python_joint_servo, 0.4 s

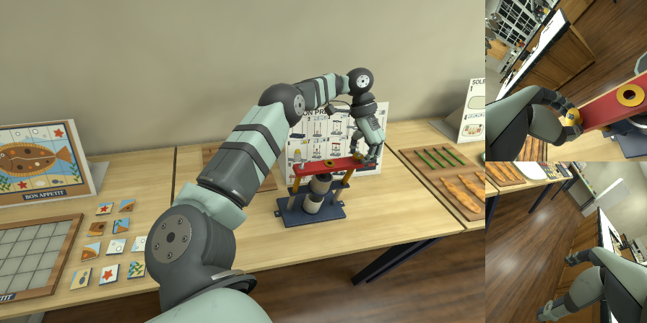R joints 167 21 31 130 52 -10 19, 444 -221 1182, 0 0 -100, 91 -42 0, 81, tips 13 -8 103, 20 86 105, 5 88 106, -9 34 55. L joints 114 35 15 40 -53 -80 -56, 577 326 1122, 0 0 -100, -11 99 0, 24, tips 13 -21 104, 21 -58 106, 6 -56 106, -9 -36 46. Torso joints 819. Base. Head 65 46. Camera 89 72 1553, 29 63 -72, 91 -42 0
right.servo_j([2.921, 0.374, 0.540, 2.264, 0.903, -0.167, 0.338])
right.gripper.move(0.081)
right.move_thumb(0.013, -0.008, 0.103)
right.move_index(0.020, 0.086, 0.105)
right.move_middle(0.005, 0.088, 0.106)
right.move_ring(-0.009, 0.034, 0.055)
left.servo_j([1.982, 0.606, 0.259, 0.698, -0.924, -1.395, -0.981])
left.gripper.move(0.024)
left.move_thumb(0.013, -0.021, 0.104)
left.move_index(0.021, -0.058, 0.106)
left.move_middle(0.006, -0.056, 0.106)
left.move_ring(-0.009, -0.036, 0.046)
torso.move(0.819)
base.move(0.000, 0.000, 0.000)
head.move(1.137, 0.809)

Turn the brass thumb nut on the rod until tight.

right.servo_j([2.923, 0.376, 0.539, 2.264, 0.903, -0.168, 0.336])
right.move_index(0.020, 0.088, 0.106)
right.move_middle(0.005, 0.088, 0.105)
right.move_ring(-0.009, 0.033, 0.055)
left.servo_j([2.200, 0.502, -0.159, 0.996, -0.968, -0.965, -0.820])
left.gripper.move(0.033)
left.move_thumb(0.013, -0.014, 0.104)
left.move_index(0.021, -0.065, 0.105)
left.move_middle(0.006, -0.063, 0.105)
left.move_ring(-0.009, -0.035, 0.048)
